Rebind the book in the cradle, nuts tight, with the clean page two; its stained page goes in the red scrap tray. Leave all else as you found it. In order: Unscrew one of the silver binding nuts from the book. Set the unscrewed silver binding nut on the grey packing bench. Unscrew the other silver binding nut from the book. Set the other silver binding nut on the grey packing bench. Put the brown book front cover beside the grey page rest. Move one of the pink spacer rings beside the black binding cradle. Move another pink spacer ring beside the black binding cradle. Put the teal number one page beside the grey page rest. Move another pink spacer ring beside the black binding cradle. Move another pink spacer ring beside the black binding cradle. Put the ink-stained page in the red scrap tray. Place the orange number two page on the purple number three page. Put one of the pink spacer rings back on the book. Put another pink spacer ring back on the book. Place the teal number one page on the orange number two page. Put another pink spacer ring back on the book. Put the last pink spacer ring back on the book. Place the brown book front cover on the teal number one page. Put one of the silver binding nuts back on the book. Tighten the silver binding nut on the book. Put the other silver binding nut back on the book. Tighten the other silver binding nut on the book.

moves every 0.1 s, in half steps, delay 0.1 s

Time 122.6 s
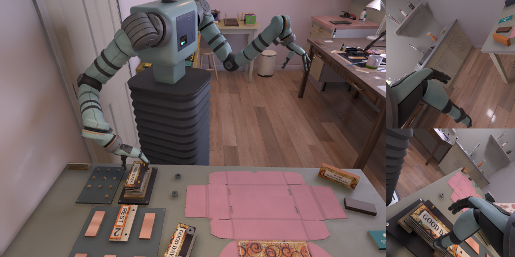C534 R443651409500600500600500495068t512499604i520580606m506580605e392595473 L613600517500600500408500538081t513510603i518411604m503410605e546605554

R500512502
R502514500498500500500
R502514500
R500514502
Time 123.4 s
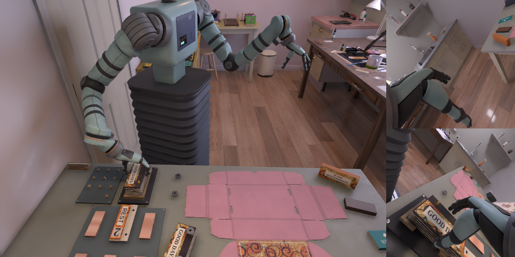C534 R443657409500600500600500495068t512499604i520580606m506580605e395598473 L613600517500600500408500538081t513510603i518411604m503410605e546605554

hold
hold
Rt500505500i500496500m500495500
hold
Rt500505500i500496500m500495500
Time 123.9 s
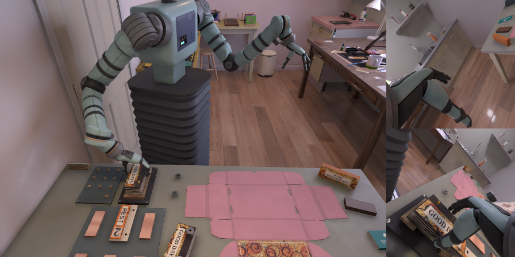C534 R443657409500600500600500495064t512501605i520578606m506577605e395598473 L613600517500600500408500538081t513510603i518411604m503410605e546605554

Rt500504500i500496500m500496500
Rt500501500i499500500m500499500
Rt500504500i500499500m500498500
hold
Rt500504500m500498500
Rt500504500i500498500m500497500
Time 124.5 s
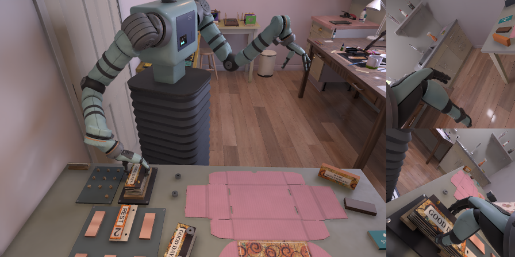C534 R443657409500600500600500495056t512505604i520574606m506574605e395598473 L613600517500600500408500538081t513510603i518411604m503410605e546605554

R500494500
hold
R500494502
hold
hold
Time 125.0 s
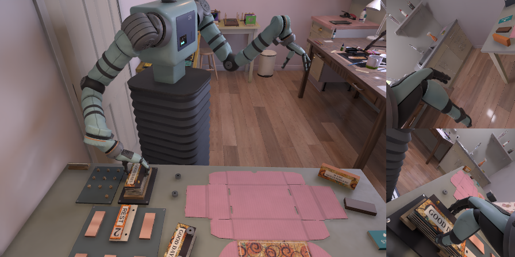C534 R443657409500600500600500495056t512505604i520574605m506574605e395598473 L613600517500600500408500538081t513510603i518411604m503410605e546605554

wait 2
R500496502498498500500
R500494502
R500490502498500500500
R500486502
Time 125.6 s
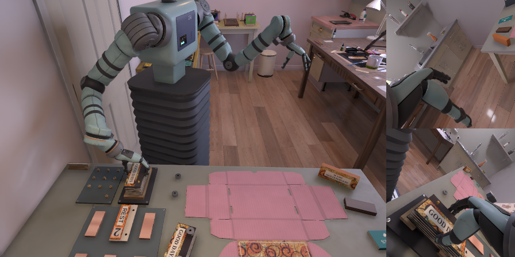C534 R443656409500600499600500496056t512505604i520574605m506574605e395598474 L613600517500600500408500538081t513510603i518411604m503410605e546605554

R500482502
R500480502
R500482502
hold
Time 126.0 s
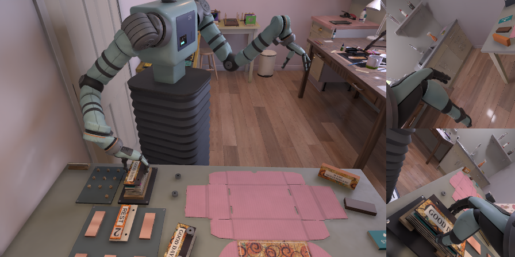C534 R443653409500600498600500496056t512505604i520574605m506574605e393596474 L613600517500600500408500538081t513510603i518411604m503410605e546605554

hold
hold
R506488492
R510480478
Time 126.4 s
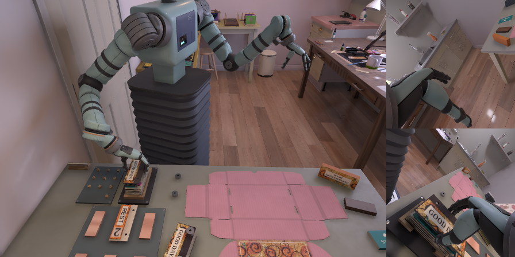C534 R443652409500600498600500496056t512505604i520574605m506574605e393596473 L613600517500600500408500538081t513510603i518411604m503410605e546605554

R519486454e509508452
R529494433e521516430
R537496419e528516416
R540496413
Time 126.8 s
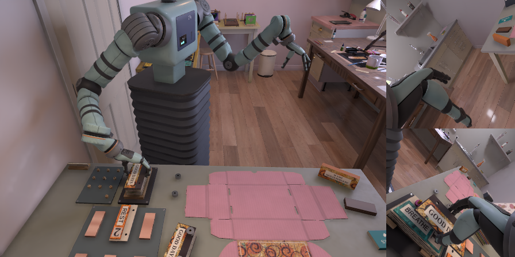C534 R448650397500600499600500496056t512505604i520574605m506574605e396598458 L613600517500600500408500538081t513510603i518411604m503410605e546605555

R540496411
R540498413
R538506415
R533520421
